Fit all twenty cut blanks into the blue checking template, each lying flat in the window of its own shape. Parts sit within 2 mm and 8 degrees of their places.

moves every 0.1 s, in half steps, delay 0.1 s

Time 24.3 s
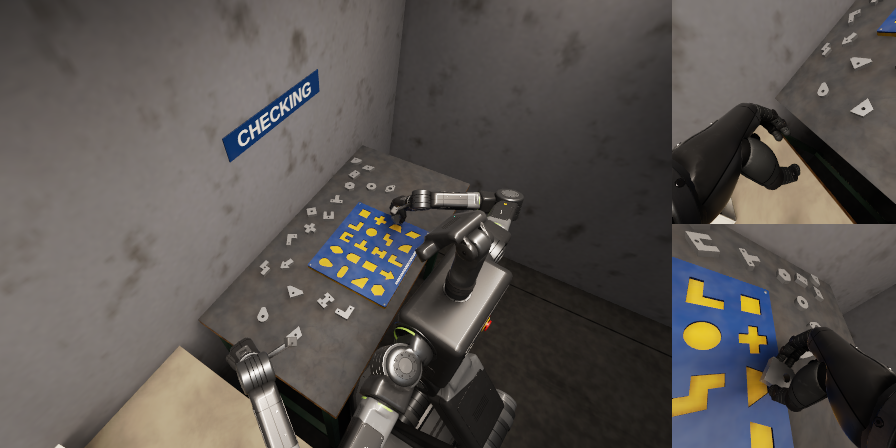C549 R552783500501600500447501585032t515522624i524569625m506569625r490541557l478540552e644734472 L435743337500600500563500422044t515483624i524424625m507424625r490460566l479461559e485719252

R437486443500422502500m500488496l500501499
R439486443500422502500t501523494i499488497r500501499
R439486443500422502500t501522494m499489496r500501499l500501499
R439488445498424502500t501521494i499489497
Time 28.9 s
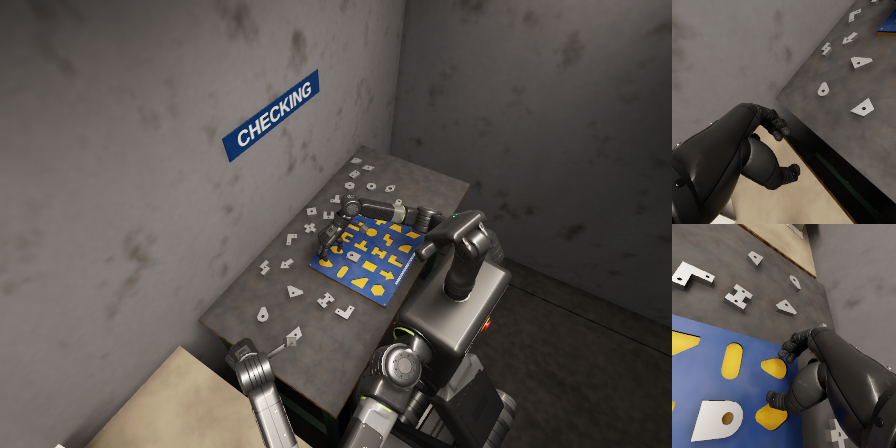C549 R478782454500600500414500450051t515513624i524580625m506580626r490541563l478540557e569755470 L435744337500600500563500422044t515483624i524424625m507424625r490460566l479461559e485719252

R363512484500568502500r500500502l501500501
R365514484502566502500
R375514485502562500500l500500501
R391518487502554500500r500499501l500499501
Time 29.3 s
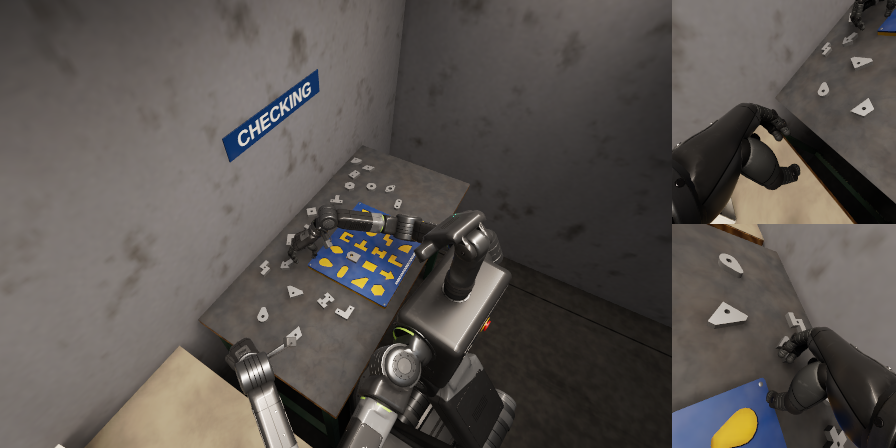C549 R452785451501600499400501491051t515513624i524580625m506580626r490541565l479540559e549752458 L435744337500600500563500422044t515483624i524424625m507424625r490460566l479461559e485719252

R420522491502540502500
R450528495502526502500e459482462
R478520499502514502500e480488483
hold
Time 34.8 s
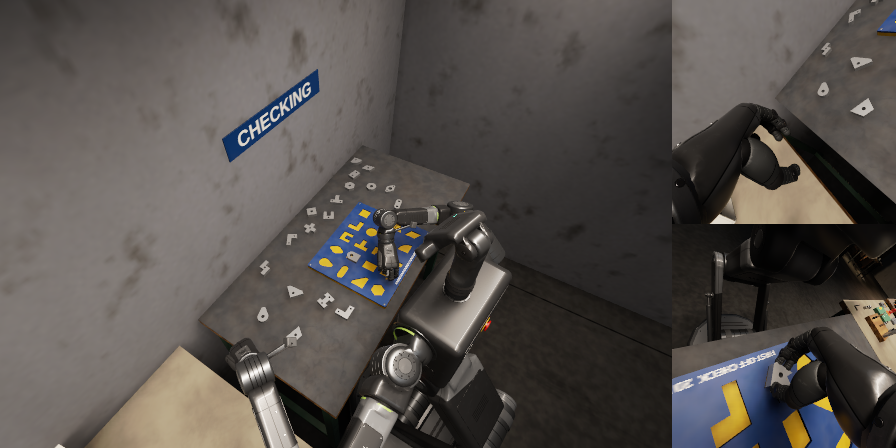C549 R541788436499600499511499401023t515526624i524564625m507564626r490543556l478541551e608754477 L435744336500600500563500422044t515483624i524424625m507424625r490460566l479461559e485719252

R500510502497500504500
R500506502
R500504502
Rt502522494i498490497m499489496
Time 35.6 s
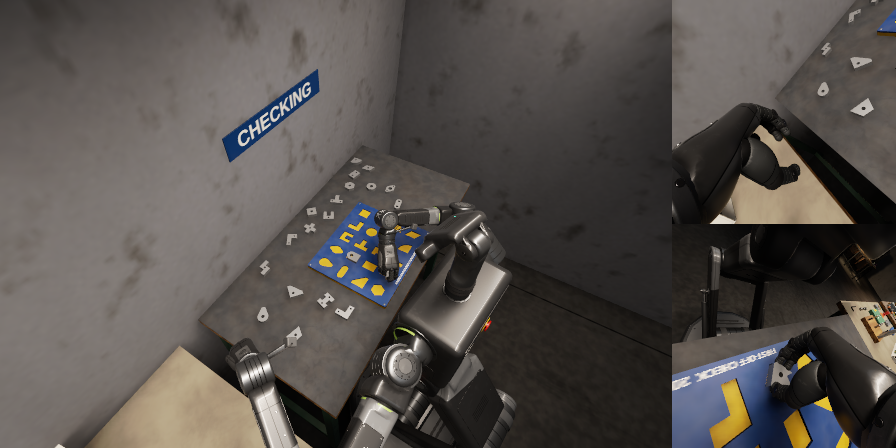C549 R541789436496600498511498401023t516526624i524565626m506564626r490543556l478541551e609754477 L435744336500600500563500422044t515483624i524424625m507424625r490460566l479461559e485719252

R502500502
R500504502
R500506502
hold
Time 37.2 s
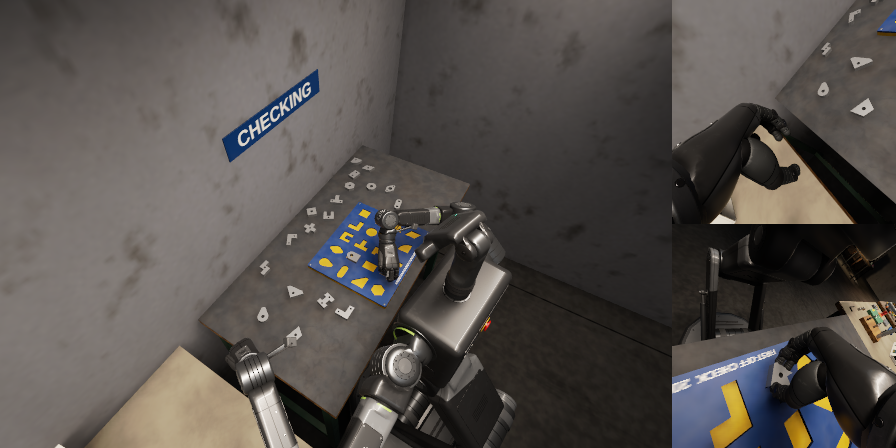C549 R541788435497600497511498401023t515526624i524565625m506564626r490543556l478541551e609754477 L435744336500600500563500422044t515483624i524424625m507424625r490460566l479461559e485719252

R500498502
hold
hold
R500500502498502500500
R500502502
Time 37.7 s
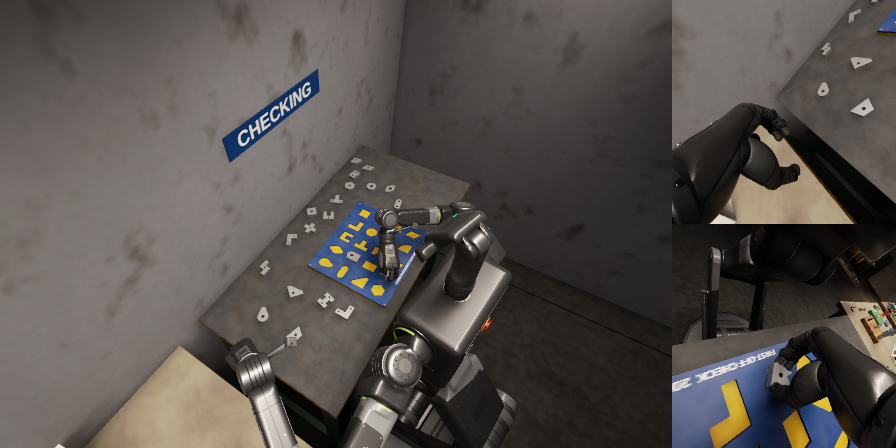C549 R541788436496600498511498401023t515526624i524565625m506564626r490543556l478541551e609754477 L435744336500600500563500422044t515483624i524424625m507424625r490460566l479461559e485719252

R500506502
R500508502
R500506502
hold
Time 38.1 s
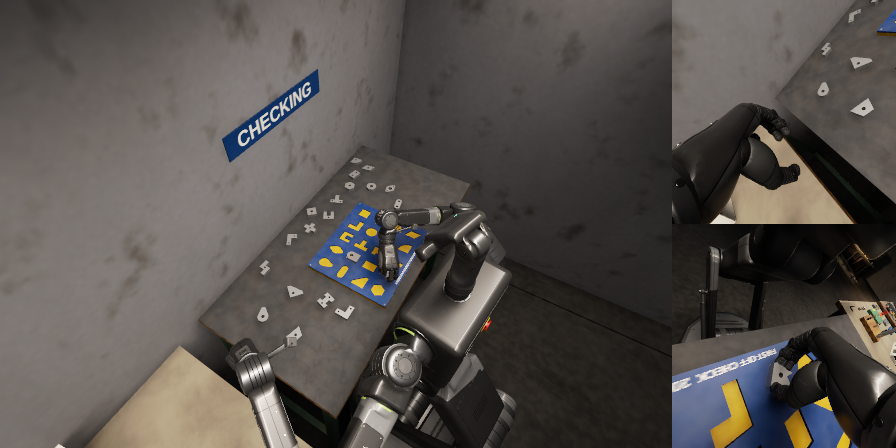C549 R541790436496600497511498401023t515526624i524565625m506564626r490543556l478541551e609754477 L435743336500600500563500422044t515483624i524424625m507424625r490460566l479461559e485719252

hold
R500502502t501511498i499495499m500495498
Rt500499500i500499500m500499500
Ri500501500m500501500
R500498502t500498500i500501500m500501500
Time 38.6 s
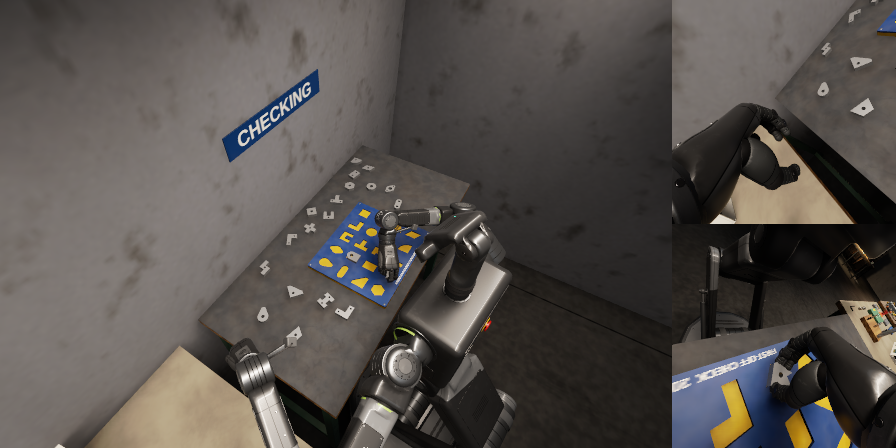C549 R541790435496600497511498401025t515525625i524566626m506565626r490543556l478541551e609754477 L435744336500600500563500422044t515483624i524424625m507424625r490460566l479461559e485719252

R499486504t500498500i500502500m500502500
R499472506t500497500i500503500m500502500
R499460520498508502500t500493499i500508499m500509499r500498503l500500502
R499458540498522500500t500488500i500513500m500514499r500497504l500499503
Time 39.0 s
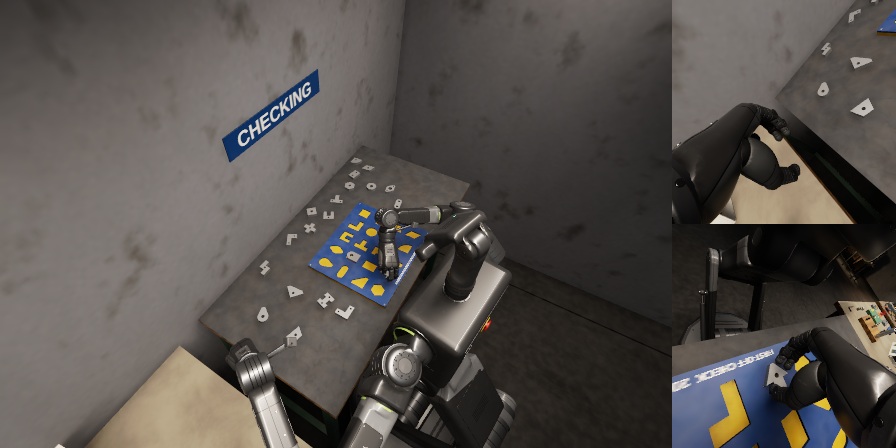C549 R540786436496600497510498401031t515522625i524568626m506568626r490543556l478541551e609753477 L435744336500600500563500422044t515483624i524424625m507424625r490460566l479461559e485719252

R494464578498542498500t500485500i500516500m500517499r500498507l501498506
R489472610498560498500t500488500i500514500m500514500l500499504
R486480633498572498500m500508500r500500504
R487486642499578496500l500500502
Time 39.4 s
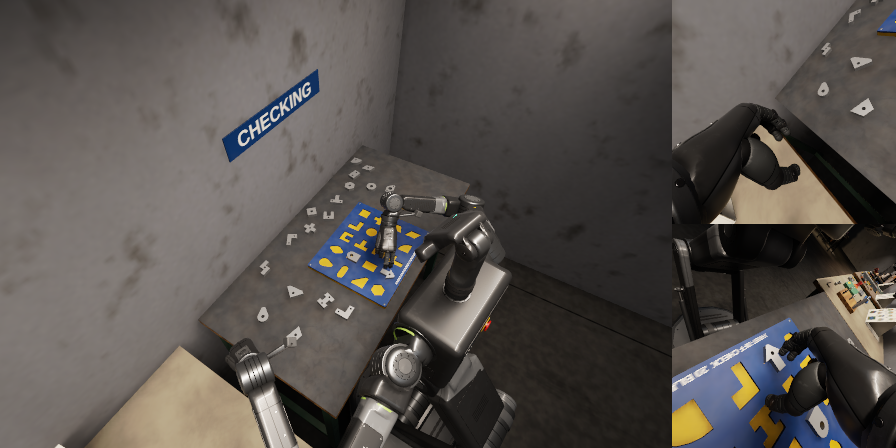C549 R539780455496600497474496404065t515507624i524587626m506587626r490541563l478540556e618746479 L435744336500600500563500422044t515483624i524424625m507424625r490460566l479461559e485719252

R487496644499578496500i500501500r500500502
R487502644498578498500r500500502
R486508645500578498500l500500502e524476501
R487510644501578496500
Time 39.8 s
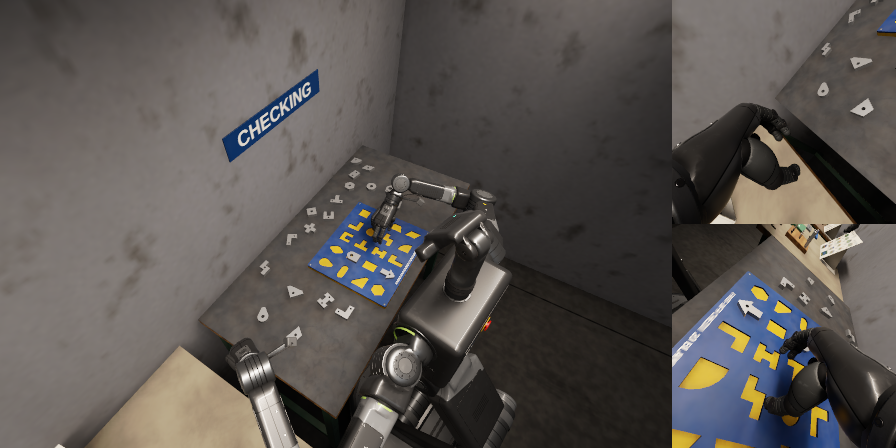C549 R537779482497600497430496429067t515505624i524588626m506588625r490540566l478540558e625741479 L435743337500600500563500422044t515483624i524424625m507424625r490460566l479461559e485719252

R485510643501580496500
R485510643500580498500l501499501
R485510641502578498500
R485512643503578496500
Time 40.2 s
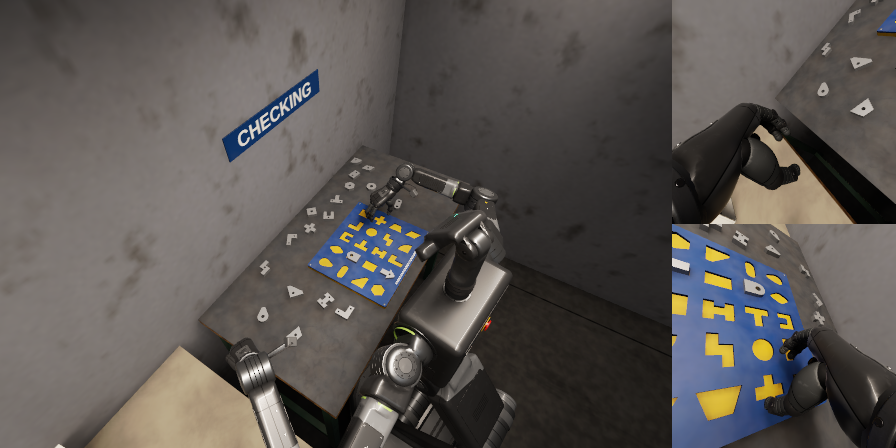C549 R535781506498600497405497468067t515505624i524588626m506588625r490540566l479539560e624739480 L435743337500600500563500422044t515483624i524424625m507424625r490460566l479461559e485719252

R483512643503580496500
R483512643502580498500
R483514641504580499500
R483514639504578499500
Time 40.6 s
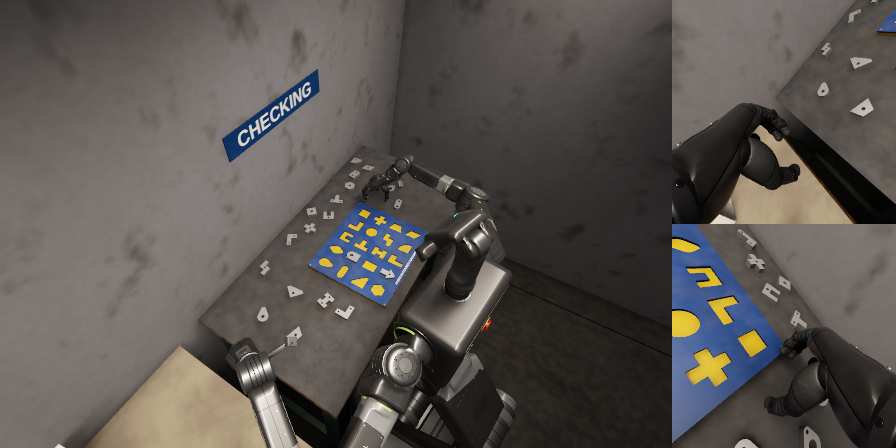C549 R533784537499600498403500526067t515505624i524588626m506588625r490540566l479539560e614740482 L435743337500600500563500422044t515483624i524424625m507424625r490460566l479461559e485719252

R483516627503570496500
R485518611503562496500
R487524581504546499500
R491528551504530499500
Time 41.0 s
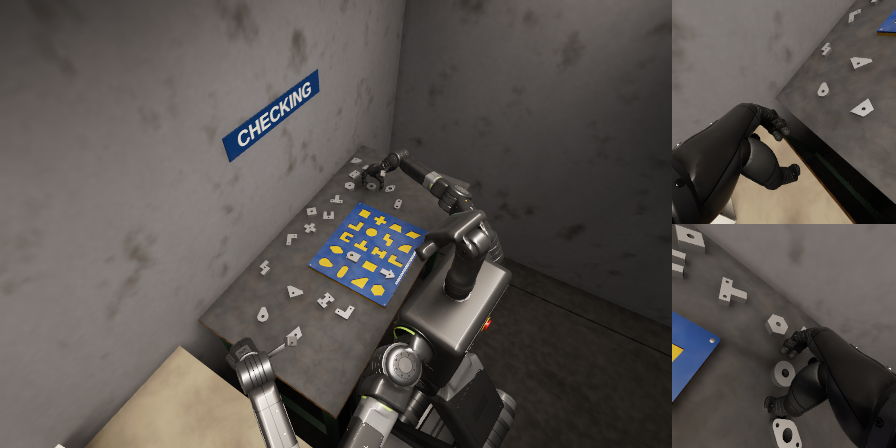C549 R531787559500600498422501563067t515505624i524588626m506588625r490540566l479539560e598739484 L435744337500600500563500422044t515483624i524424625m507424625r490460566l479461559e485719252

R495520524504514499500
R497508508
hold
hold
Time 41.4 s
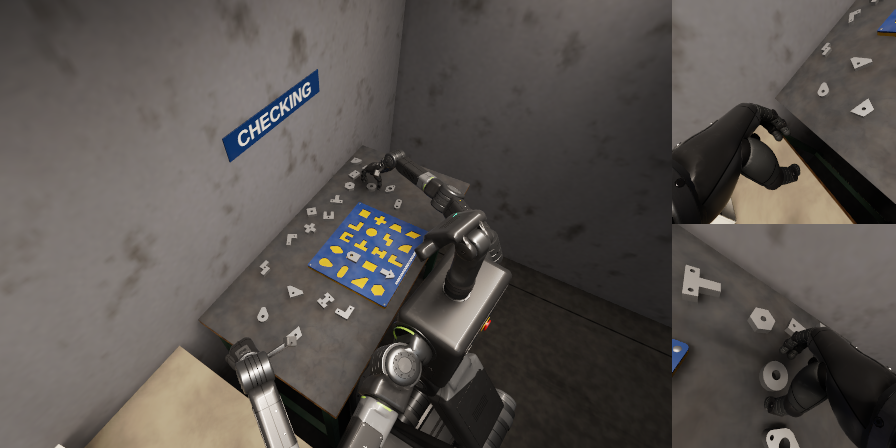C549 R531790562500600500426500568067t515505624i524588626m506588625r490540566l479539560e595739484 L435743337500600500563500422044t515483624i524424625m507424625r490460566l479461559e485719252

R498500500500500500500
hold
hold
hold
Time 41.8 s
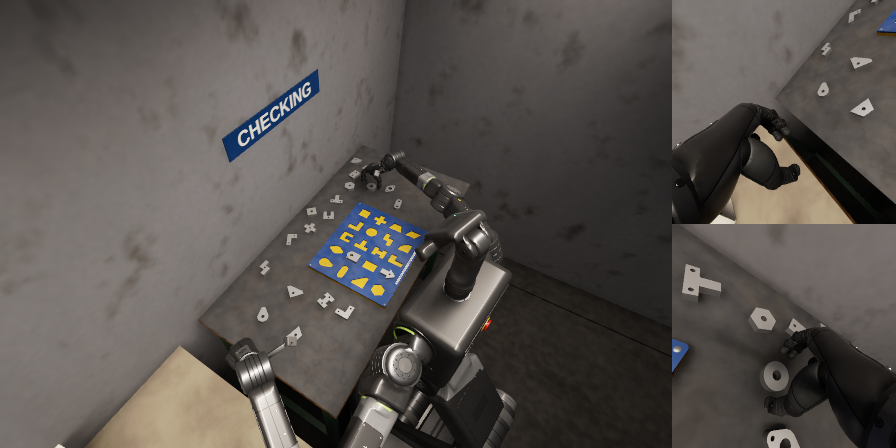C549 R531790562500600500426500568067t515505624i524588626m506588625r490540566l479539560e594739484 L435744337500600500563500422044t515483624i524424625m507424625r490460566l479461559e485719252

R500510500t500507500i500495500m500494500
R500522500t500512500i500490500m500489500
R502522500t500513500i500489500m500488500
Rt500511500i500488500m500488500
Rt500509500i500493500m500495500
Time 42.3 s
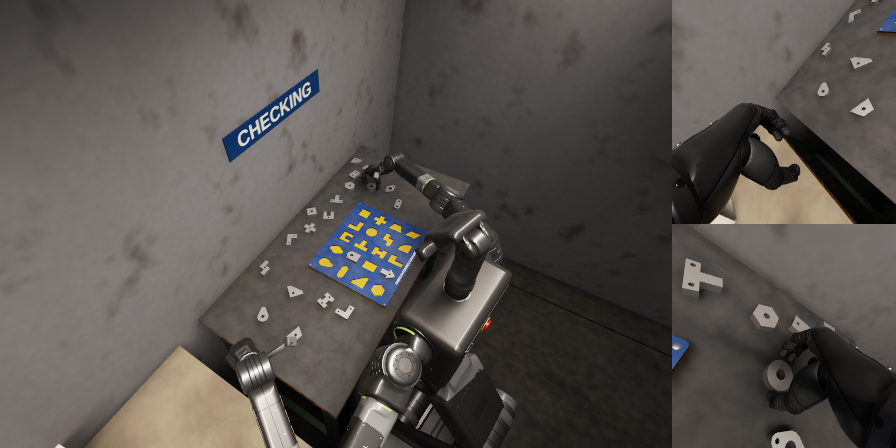C549 R531794562500600500426501568046t515517624i524578626m506577626r490540566l479539560e593740484 L435744337500600500563500422044t515483624i524424625m507424625r490460566l479461559e485719252

R500496500t500497500i500494500
R500496500t500504499m500496498l500500499
R500492498t501518496i499490498m500489497r500500498l500500498
R500478484500492500500t503532491i498486496m500485495r500500497l501500497
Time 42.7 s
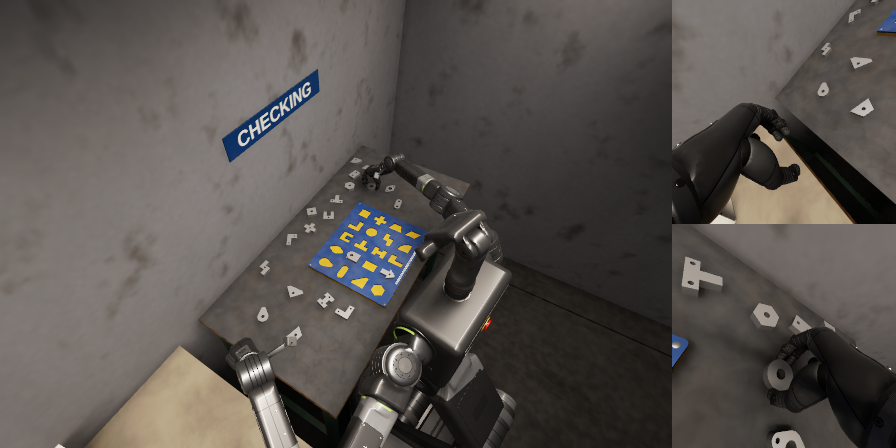C549 R531793562500600500426501568041t515517624i524573626m506573625r490540566l479539560e594740484 L435744337500600500563500422044t515483624i524424625m507424625r490460566l479461559e485719252

R499464462500484500500t503534490i498485496m500485495
R498462423500468500500t503535489i498483495m500483494r500500497l501500497e577502500
R497468391500454500500t503533491m500483495r500500497e589502498
R496474366500444500500t503531491i497484496m500484495l500500497
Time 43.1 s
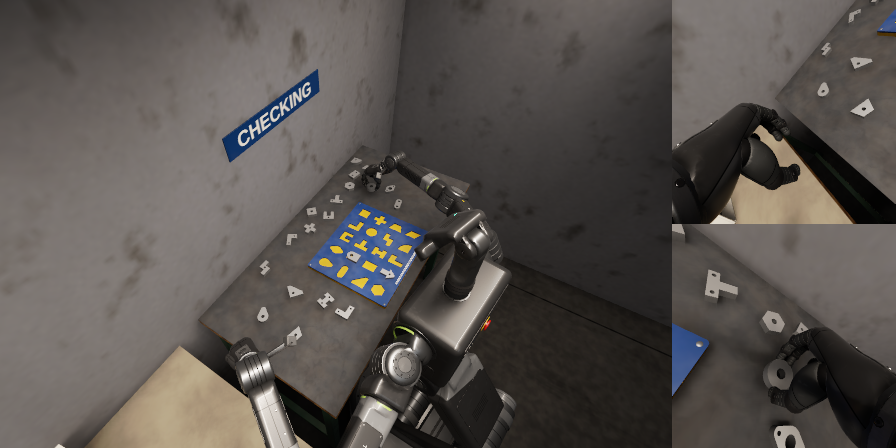C549 R530789556501600500420500560038t515519624i525572625m506572625r490540563l480539557e601740484 L435744337500600500563500422044t515483624i524424625m507424625r490460566l479461559e485719252

R495476360498442500500t503529493i497486497m500486496r500500497
R495478358498440500500t502526493i498487497m500487496l500500498
R495482358496438499500t502523495i498488498m500489497r500501497l500501498
R493484356496438501500t502521495i498489498
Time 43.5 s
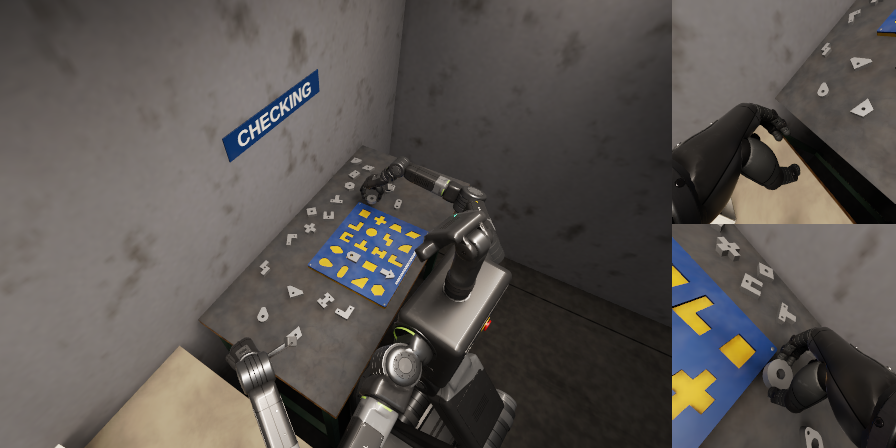C549 R529784530501600501404501527038t515519624i524572626m506572625r491540559l479539554e616740482 L435743337500600500563500422044t515483624i524424625m507424625r490460566l479461559e485719252

R493486360498440502500t501520496m500490497
R495492370498444500500t501519496i499490498r499501498l500501499
R495504386498450500500
R497516419498464500500t501521496r499501499l500501499
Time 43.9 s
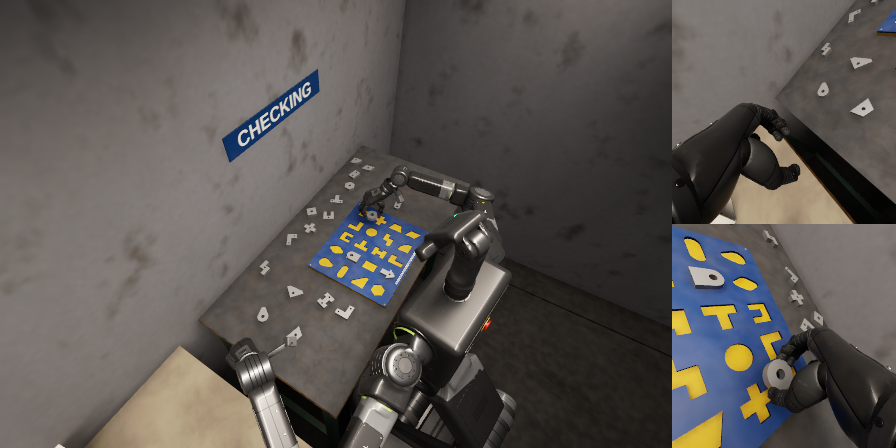C549 R527782503500600501401500488039t516518624i524572626m506572626r490541557l479540552e622740480 L435743337500600500563500422044t515483624i524424625m507424625r490460566l479461559e485719252

R497526447498478500500
R497524475498490500500t501522495i498489497r500502499l500501499
R499518492
R500510500
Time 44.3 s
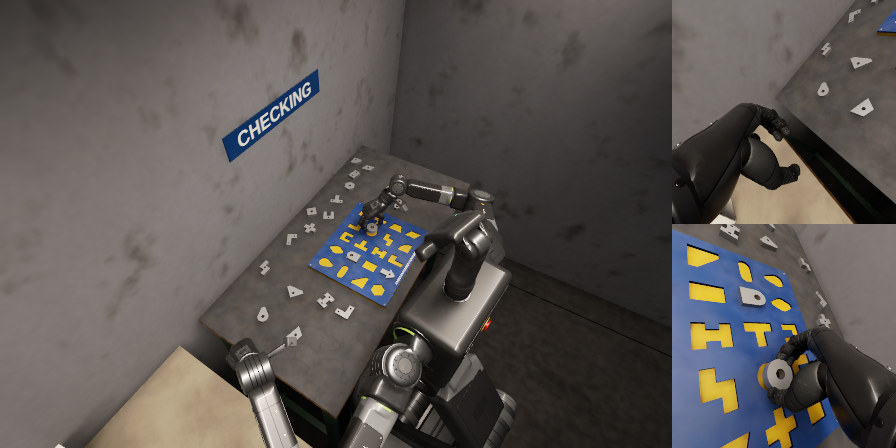C549 R527786491501600500404501470039t516518624i525572626m506572626r490542556l478541551e622743480 L435743337500600500563500422044t515483624i524424625m507424625r490460566l479461559e485719252

hold
Rt502524494m499489496
Ri498488497m499488496
hold
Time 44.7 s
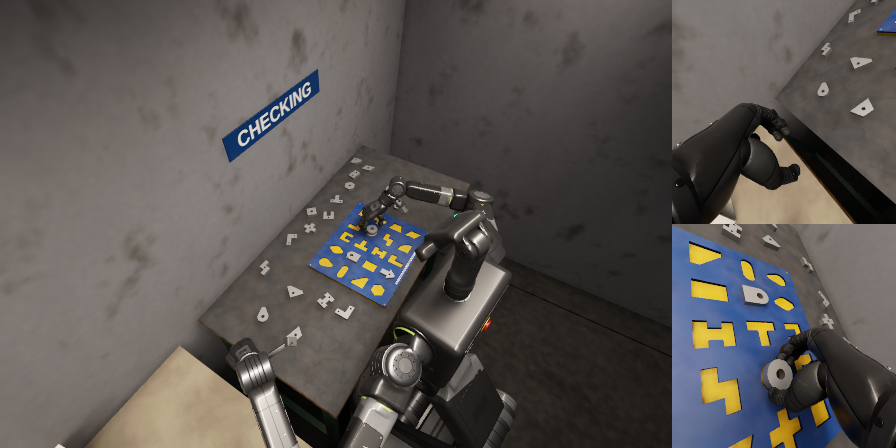C549 R527788491501600500405500470039t515519624i524572625m506572625r490543556l478542550e622743479 L435743337500600500563500422044t515483624i524424625m507424625r490460566l479461559e485719252

R500500500502498502500t502525494
R500504500505498505500
R500508498507500505500
R500510500
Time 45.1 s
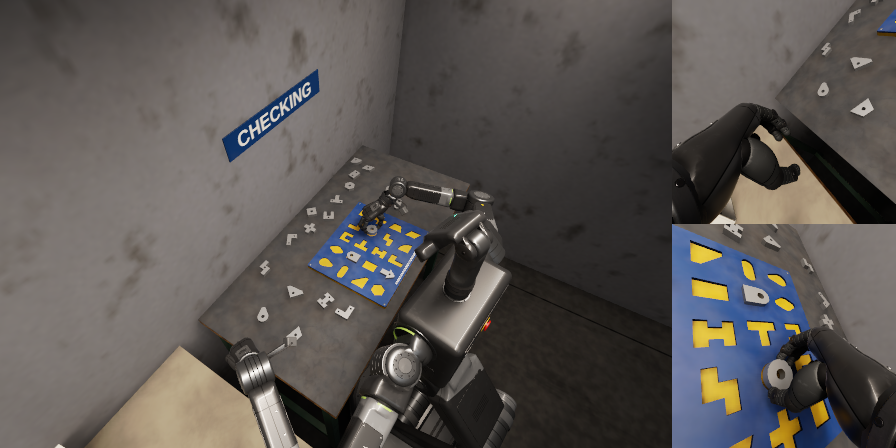C549 R527788491499600501405500469038t515519624i524572625m505572625r490543556l478542550e623743479 L435743337500600500563500422044t515483624i524424625m507424625r490460566l479461559e485719252

R500508500
R500504502
hold
hold
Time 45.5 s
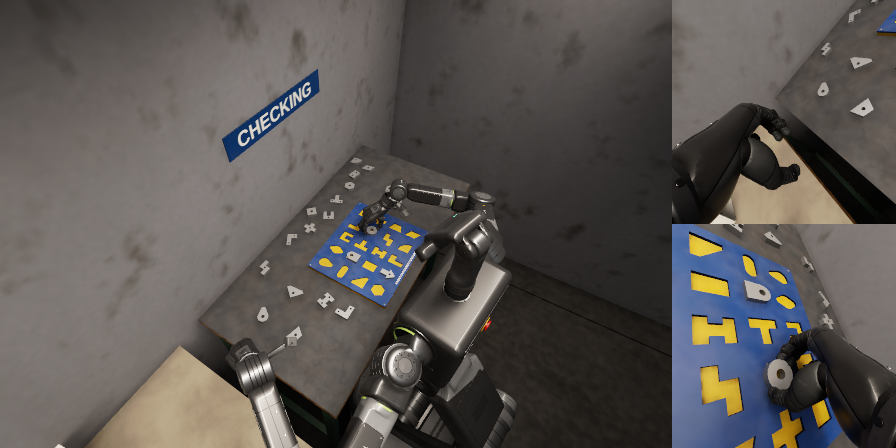C549 R527790491498600503405499470038t516519624i524572625m505572625r490543556l478542550e624744479 L435743337500600500563500422044t515483624i524424625m507424625r490460566l479461559e485719252

R500500500t501518496i499491498m501491497
Rt500506499i500497499m500497499
Rt500499500i500501500m500501500
R500494500t500499500i500501500
R500484500t500498500i500502500m500502500
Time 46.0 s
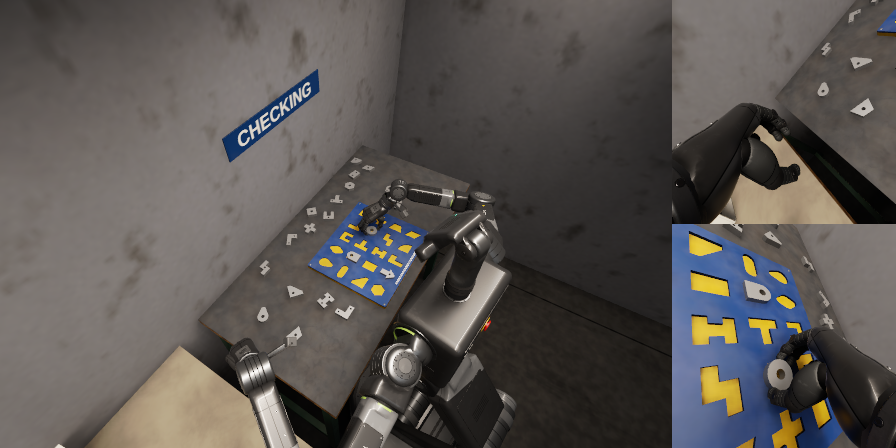C549 R527790491498600503405499470041t515517624i525574625m505574626r490543556l478542550e624744479 L435743337500600500563500422044t515483624i524424625m507424625r490460566l479461559e485719252

R501470504t500498500i500502500m500502500
R508460519500508500500t500495500i500506500m500506500r500499501l500499501
R513458538500518500500t500493500i499509500m500509500r500499502l501497503
R527470572498536500500t500495500r500498506l500499504
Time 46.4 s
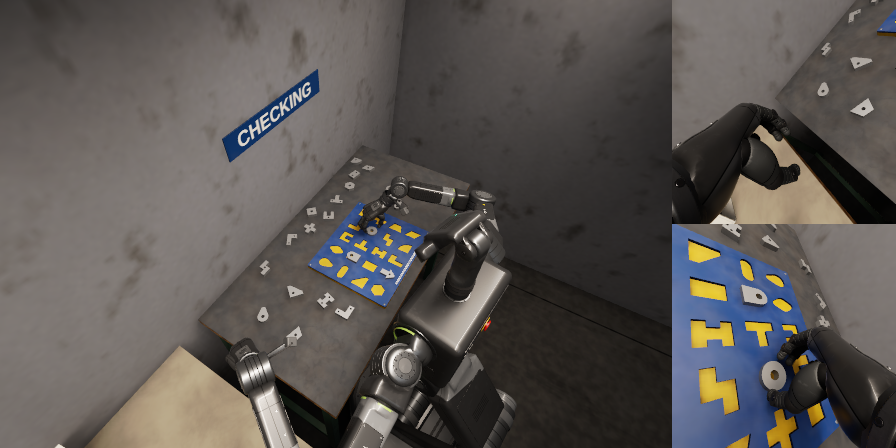C549 R527784493498600504404499473049t515514624i524578625m505578626r490543556l478541551e625741479 L435743337500600500563500422044t515483624i524424625m507424625r490460566l479461559e485719252

R537484602498552500500m501504500r500499504l500499503e530468500
R547498627496562499500i500501500r500498506l501500506
R549506634498566502500r500499505
R550510636498568502500r500499505l501500504
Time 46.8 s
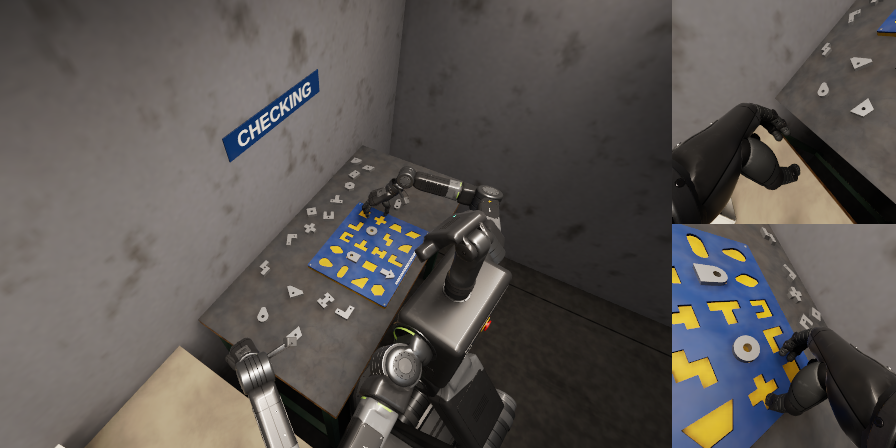C549 R534781509499600503400499501059t515510624i524584625m506583626r490541561l478539555e629737479 L435743337500600500563500422044t515483624i524424625m507424625r490460566l479461559e485719252

R548510636498568500500r500500502l500500502
R549512634498568500500r500500501
R547514631498566500500
R544516621500562498500
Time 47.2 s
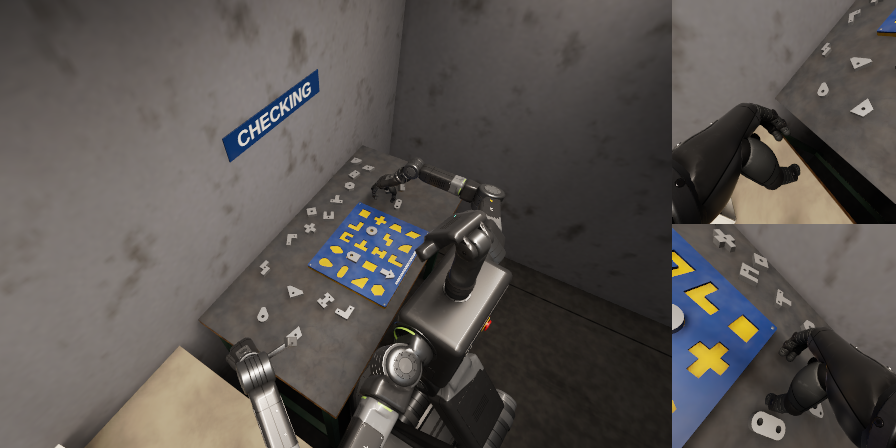C549 R544784534499600500410499544059t515510624i524584625m506583626r490540566l479539559e629736480 L435743337500600500563500422044t515483624i524424625m507424625r490460566l479461559e485719252

R536518604500552498500
R526524576500538498500
R518528549500526498500
R507522523
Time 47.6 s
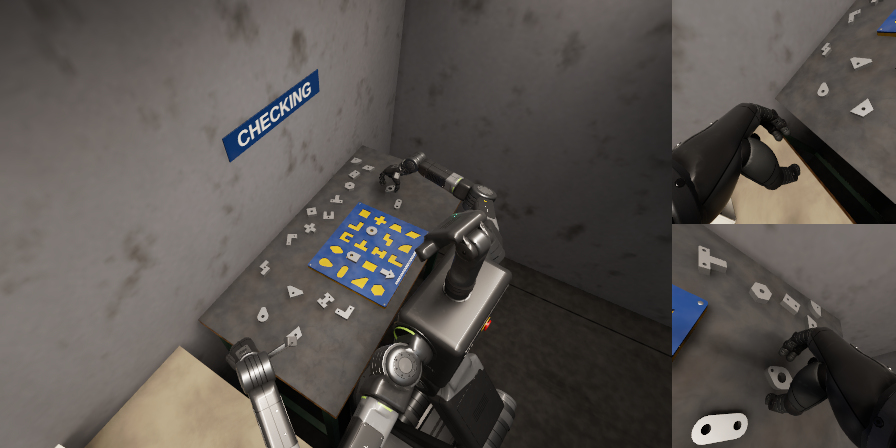C549 R552787555500600499431501573059t515510624i524584625m506583626r490540566l479539560e622738481 L435743337500600500563500422044t515483624i524424625m507424625r490460566l479461559e485719252

hold
R498502500502500500500
hold
hold
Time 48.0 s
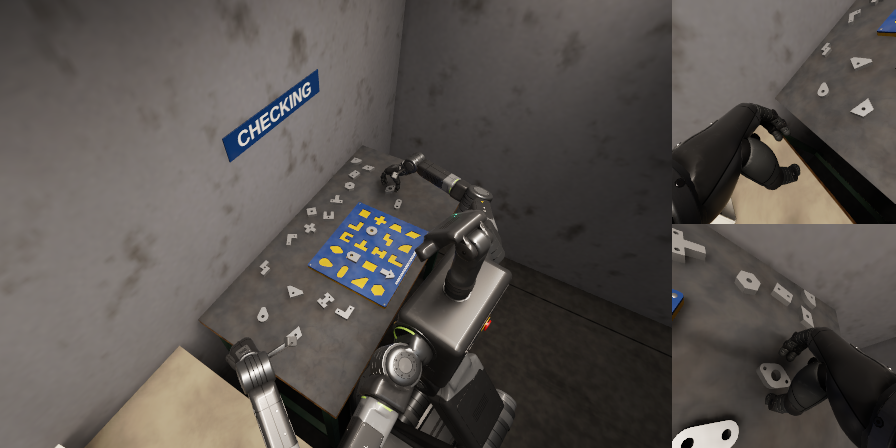C549 R553790557500600500435500576059t515510624i524584625m506583626r490540566l479539560e620739481 L435743337500600500563500422044t515483624i524424625m507424625r490460566l479461559e485719252

R500512500t500506500i500494500m500494500
R500524500t500511500i500489500m500489500
R500522500t500512500i500488500m500488500
Rt500511500i500488500m500487500
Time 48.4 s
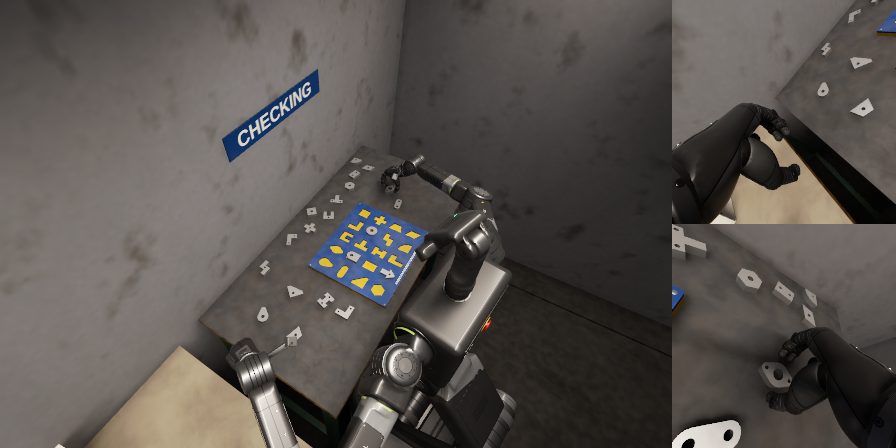C549 R553793557500600500435500576044t515516625i524576625m506576626r490540566l479539560e620741481 L435743337500600500563500422044t515483624i524424625m507424625r490460566l479461559e485719252

R500500500t500510500i500495500m500494500
Rt500498500m500499500
Rt501511497i499495498m500494497r500500499l500500499
R498496498t502523493i498488497m499487495r500500497l500500497
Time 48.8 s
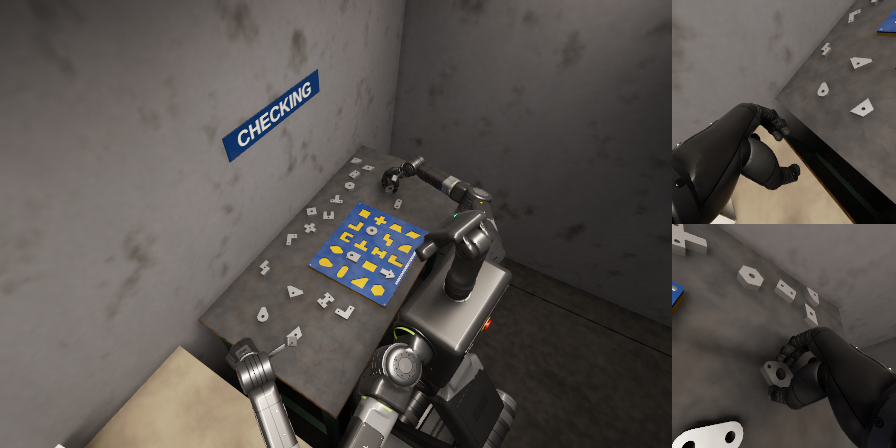C549 R553793557500600500435500576033t515521625i524570625m507570626r490540566l479539560e620741481 L435743337500600500563500422044t515483624i524424625m507424625r490460566l479461559e485719252

R490480487500492500500t503533488i498484495m499483493l501500497
R478464469500482500500r500500497
R458460440500464500500t503533488i498483495m500482493r500500497l501501498
R439466411500448500500t502532489l501500498e510490501
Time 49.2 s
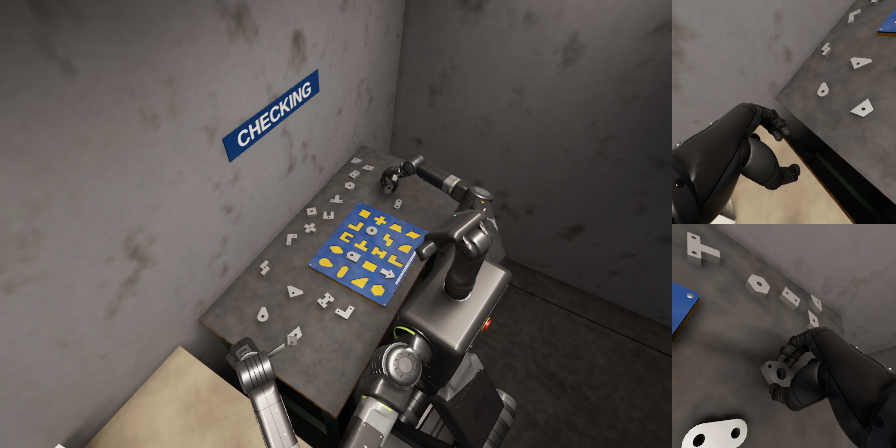C549 R549789552500600500427500569030t516524624i524569625m506569625r490540562l479539556e622739481 L435743337500600500563500422044t515483624i524424625m507424625r490460566l479461559e485719252

R426474393500436500500t502531489r500500497l500500498e504496501
R422478389500432500500t502529490i498484496m499483494r500500497l500500498e492500503
R420480386498430500500t502527491i498486496m499485494l500500498
R420480386498432502500t502526492i498487497m499486495r500501497l500501498
